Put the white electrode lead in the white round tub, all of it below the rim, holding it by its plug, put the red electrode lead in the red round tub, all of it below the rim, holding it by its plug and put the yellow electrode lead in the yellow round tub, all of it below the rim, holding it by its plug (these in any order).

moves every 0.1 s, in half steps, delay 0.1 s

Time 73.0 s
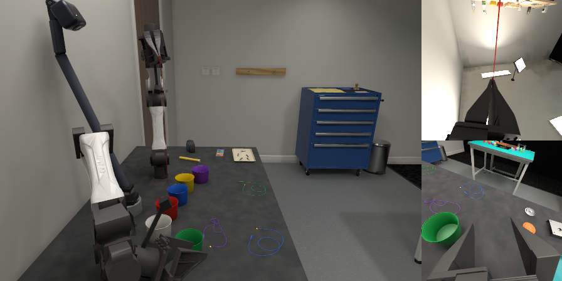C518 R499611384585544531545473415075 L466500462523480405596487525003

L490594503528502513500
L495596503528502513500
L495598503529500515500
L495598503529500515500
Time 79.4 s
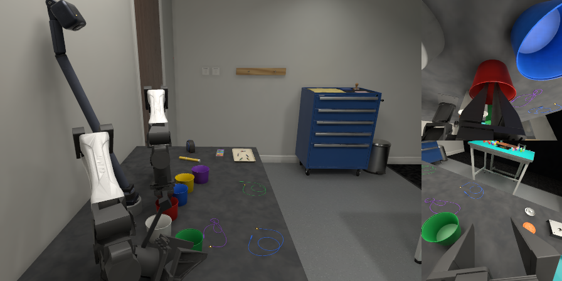C518 R499611384585544531545473415075 L463629459507594466598500521013

L502498481
hold
hold
hold
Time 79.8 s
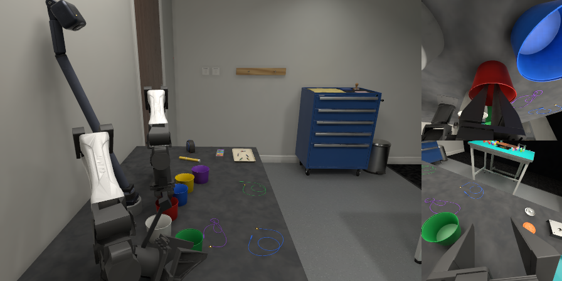C518 R499611384585544531545473415075 L463630459507594467598500521013

hold
L498470505503498505500
L495440527510498506500
L492396535512498507500
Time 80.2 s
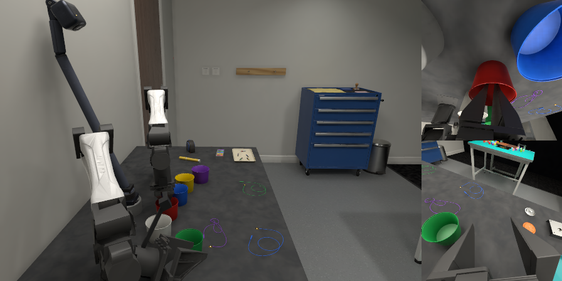C518 R499611384585544531545473415075 L463630459507594467598500521013

L491358536512496506540
L492334526504496505540
L494330514500496504540
L494356505500498504532
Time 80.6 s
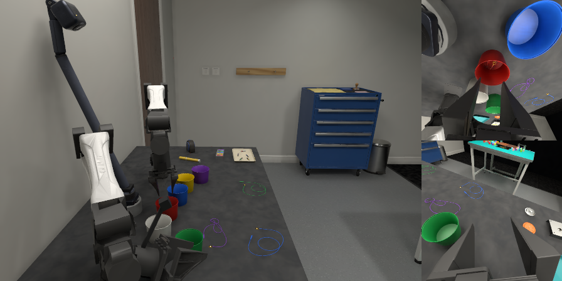C518 R499611384585544531545473415075 L464613460506595469598500521054

L494392505502498504500
L492438511
L490478516
hold
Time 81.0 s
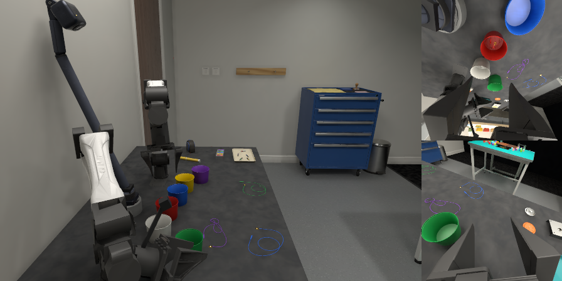C518 R499611384585544531545473415075 L464595457508592462598500521075

hold
hold
hold
hold
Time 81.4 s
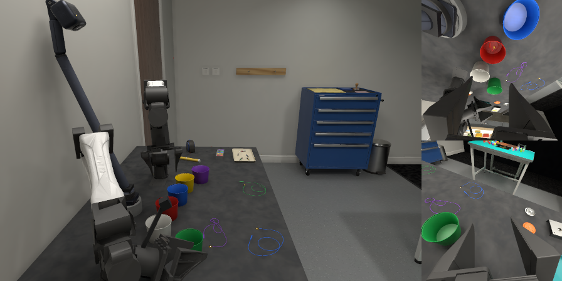C518 R499611384585544531545473415075 L464596459507594467598500521075

hold
hold
hold
hold
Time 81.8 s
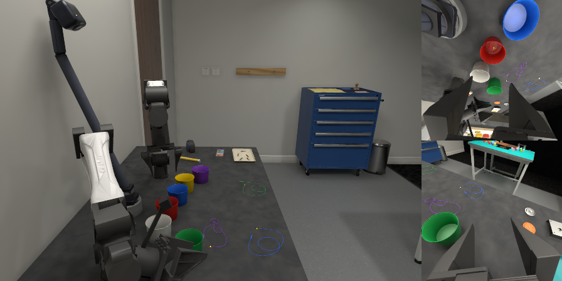C518 R499611384585544531545473415075 L464596459507594467598500521075

hold
hold
hold
hold
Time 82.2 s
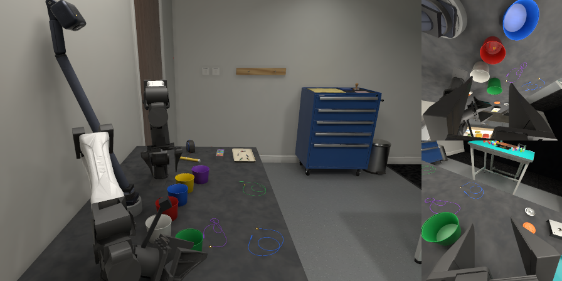C518 R499611384585544531545473415075 L464596459507594467598500521075

hold
hold
hold
hold
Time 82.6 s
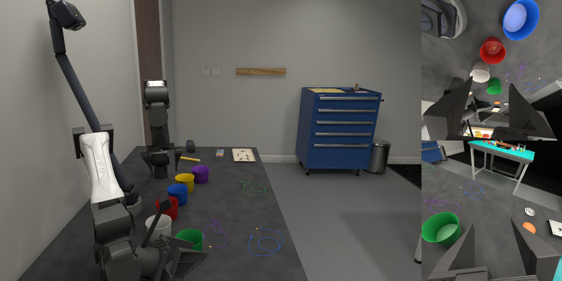C518 R499611384585544531545473415075 L464596459507594467598500521075

hold
hold
hold
hold
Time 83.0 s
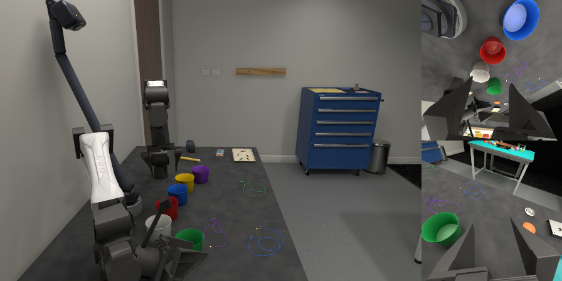C518 R499611384585544531545473415075 L464596459507594467598500521075

hold
hold
hold
hold
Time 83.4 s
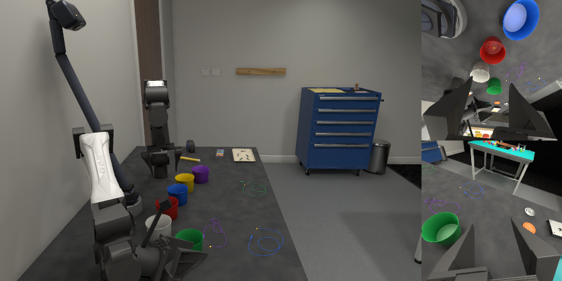C518 R499611384585544531545473415075 L464596459507594467598500521075

done
